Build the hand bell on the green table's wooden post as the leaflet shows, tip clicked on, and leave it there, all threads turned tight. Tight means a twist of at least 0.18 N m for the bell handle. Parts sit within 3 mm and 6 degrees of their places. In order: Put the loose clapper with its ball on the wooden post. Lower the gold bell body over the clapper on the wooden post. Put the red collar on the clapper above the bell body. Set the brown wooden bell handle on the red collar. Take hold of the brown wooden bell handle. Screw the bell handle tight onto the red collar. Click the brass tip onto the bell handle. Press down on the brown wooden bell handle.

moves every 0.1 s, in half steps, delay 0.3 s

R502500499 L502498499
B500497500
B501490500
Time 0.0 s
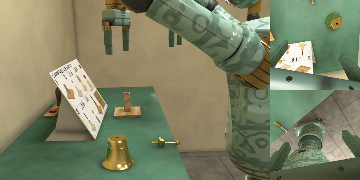C514 R544519513501600500541500591110e592479566 L488518458500600501460500408110e505480389

B501480500
L503500505 B501469500
B502460500
B503453500
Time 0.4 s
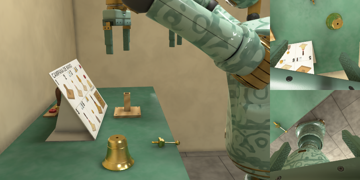C514 R545519515501600500541499591110e592479567 L488518460500600501460501408110e506480391

R501498502 B503447500
B503442499
B503439499
B503439500
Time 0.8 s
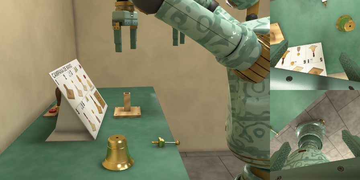C514 R552519533501600500541500591110e598479582 L495518477500600501460501408110e511480406

B503440500
B503443500
B503448500
B502454499
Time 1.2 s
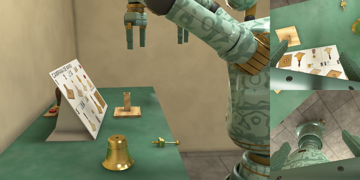C514 R561519557501600500541500591110e607479606 L504518502500600500460500408110e521480430

B502462499
B501471500
B501481500
B501491500
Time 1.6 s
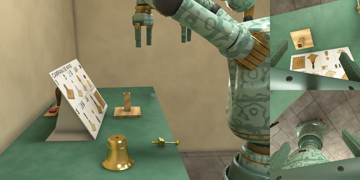C514 R569519578501600500541500591110e616479628 L512518523500600500460500408110e529480451

hold
hold
hold
hold
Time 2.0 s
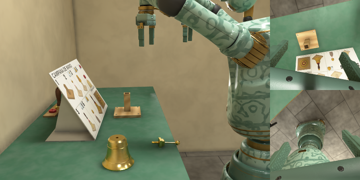C514 R571519584501600500541500591110e619479636 L515518529500600500460500408110e532480460

hold
hold
hold
hold
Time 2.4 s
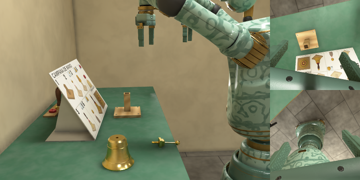C514 R571519584501600500541500591110e619479636 L514518529500600500460500408110e532480460

hold
L504514480500504500500
L504532458500510500460
L505542437502524499460
L506546430501540497460
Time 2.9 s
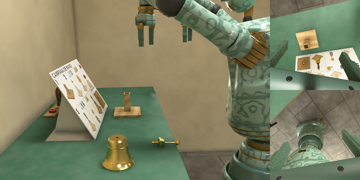C514 R571519584501600500541500591110e619479636 L514518529500600501460500408110e532480460

L506542435501548497480
L506538444499554498500
L507540441500562496500
L508544434500572496500
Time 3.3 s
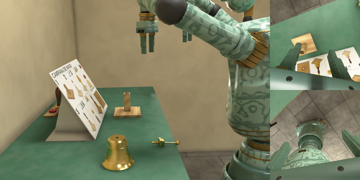C514 R571519584501600500541500591110e619479636 L515527517501600501445501417055e530487447

L508546429503576496500
L507546432503576496500
L508546434503576496500
L508548434503576496500
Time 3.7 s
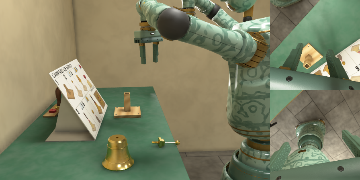C514 R571519584501600500541500591110e619479636 L516536504503600501413503450050e530499435

L507548432505576497500
L508548434505576497500
L507550437505578497500
L508554438505578497500
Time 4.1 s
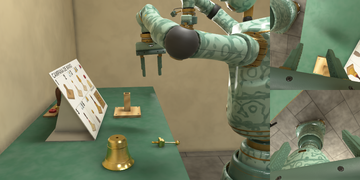C514 R571519584501600500541500591110e619479636 L518546489506600501400506505050e534511422

L508554438505576497500
L506554439507576496500
L505552446507570496500
L505552455505562497500
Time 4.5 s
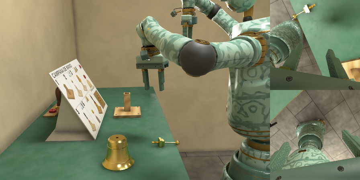C514 R571519584501600500541500591110e619479636 L519557476508600502419506558050e543520410

L505552460506554499500
L506556462506548499500
L505564464504538500500
L505570473504526498500
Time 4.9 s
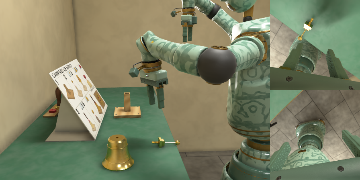C514 R571519584501600500541500591110e619479636 L520569464512599501458504591050e552522402

L502562486502514499500
L501544493
L502522499
hold
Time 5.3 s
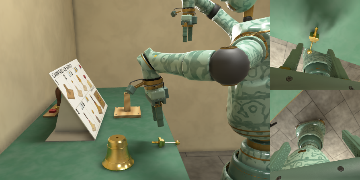C514 R571519584501600500541500591110e619479636 L521583457513599502485500599050e558523399

L500500500
hold
L500502500
L498516501
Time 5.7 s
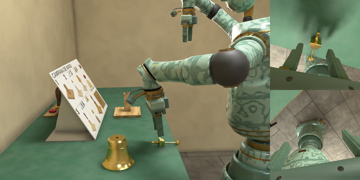C514 R571519584501600500541500591110e619479636 L521589456513599502487500599050e558523399

L496534502501500502500
L496546502
L497548499
L500538500
L500524500
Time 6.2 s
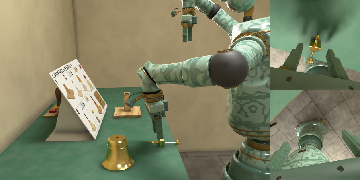C514 R571519584501600500541500591110e619479636 L520593456513599502487500599050e557524399

L500512500
hold
hold
L502498499500500500460
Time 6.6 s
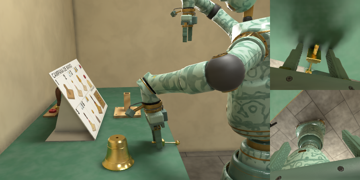C514 R571519584501600500541500591110e619479636 L520602456512599502487500599050e556527400

L502498499500500500460
L502498499500500500460
hold
L500496500
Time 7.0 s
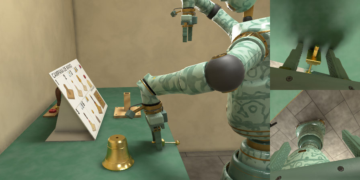C514 R571519584501600500541500591110e619479636 L520602456512599502487500599041e556527400

L501484502
L501468502
L500456500
L500450500
L502456499
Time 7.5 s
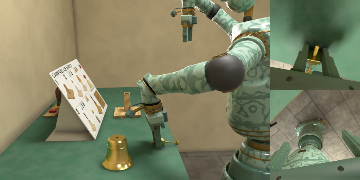C514 R571519584501600500541500591110e619479636 L520601456512599502487500599027e556526400

L500468500
L500484500
hold
L502498499
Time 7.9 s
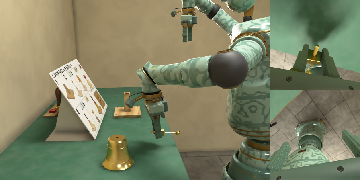C514 R571519584501600500541500591110e619479636 L520592456512599502487500599027e557524399

hold
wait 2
L497490521501500502500
L494482547500500504500
L489472572499500512500
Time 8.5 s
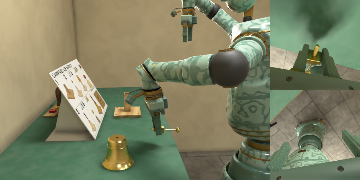C514 R571519584501600500541500591110e619479636 L520590456512599502487500599027e558524399

L483466588500502522500
L480460596499502534500
L479458597499502543500
L479458597501504547500
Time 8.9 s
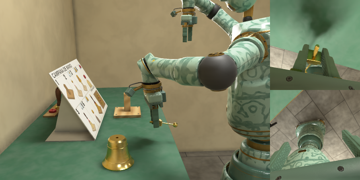C514 R571519584501600500541500591110e619479636 L518585468506600502487499599027e552526403

L479458597499504547500
L478456596499502547500
L478456596500502549500
L480454596498504550500
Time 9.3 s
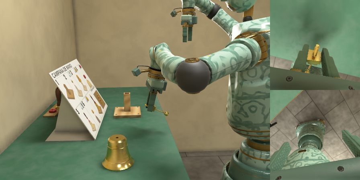C514 R571519584501600500541500591110e619479636 L513577488475597501490497599027e540531415

L480454596497504548500
L479454597497502548500e460468618
L480454596497502548500e470442621
L483454597497502548500e482420627
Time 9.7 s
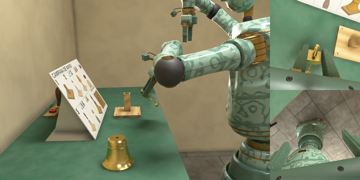C514 R571519584501600500541500591110e619479636 L508567509442581500494496600027e527532436

L485454596497502548500e498408628
L485456596496502546500e516410633
L485456596495502545500e531422632
L485462596496500538500e536460618
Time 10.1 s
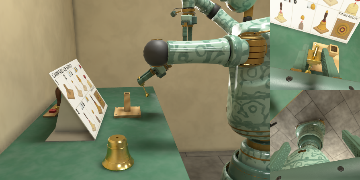C514 R571519584501600500541500591110e619479636 L504558530417555499496497600027e520520462

L486468594497500530500e533494595
L490484579498500519500
L493500559500500509500
L496516533
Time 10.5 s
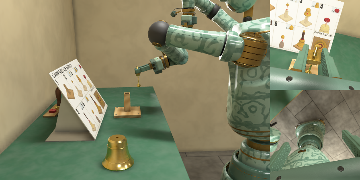C514 R571519584501600500541500591110e619479636 L500549552404527497497499600027e525505490

L497524512
L500520500
hold
hold
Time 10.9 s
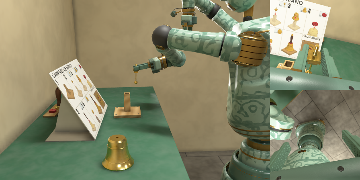C514 R571519584501600500541500591110e619479636 L499550563402519497497500600027e530509502

hold
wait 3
L501498497
hold
hold
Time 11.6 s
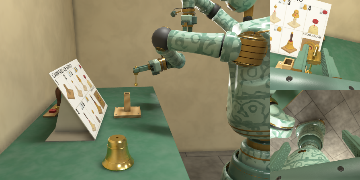C514 R571519584501600500541500591110e619479636 L499552563402520497497500600027e530511502

hold
L488498479
L473498458500502500500
L459498440
L457500434
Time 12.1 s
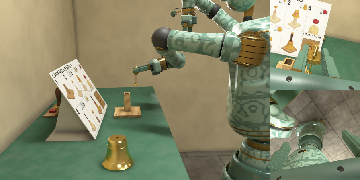C514 R571519584501600500541500591110e619479636 L499552563402520497497500600027e530511502

L464508444499500498500
L474518460
L485524478
L496528493
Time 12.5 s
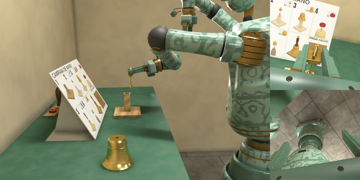C514 R571519584501600500541500591110e619479636 L491552551402521499498500600027e525510490

L502530499
L502536499
L502544499
L502552499
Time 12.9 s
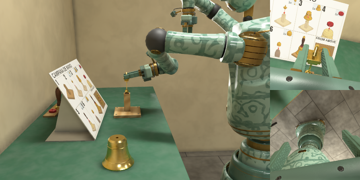C514 R571519584501600500541500591110e619479636 L488557546402521498498500600027e523512485

L502542499
L503530501
L503520501
L502514499
